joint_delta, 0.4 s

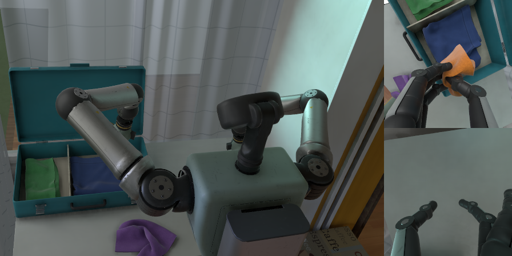R joints 105 32 -126 96 -68 0 -28, 564 -259 144, 8 -18 -98, -100 -1 -8, 43, tips 0 -31 145, 23 102 129, 0 30 147, -23 103 129. L joints 120 40 -126 105 -70 5 -59, 573 282 257, 18 13 -97, 86 -50 10, 2, tips 0 4 142, 23 -1 143, 0 -16 148, -23 -3 143. Torso joints 786. Base. Camera -670 447 1320, 76 -28 -59, -26 -96 13

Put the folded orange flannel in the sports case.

R500500500500500500500501t500500500i500500500m500500500r500500500 L500542484453498483484498t500482489i500505497m500520492r500506497 B500500500
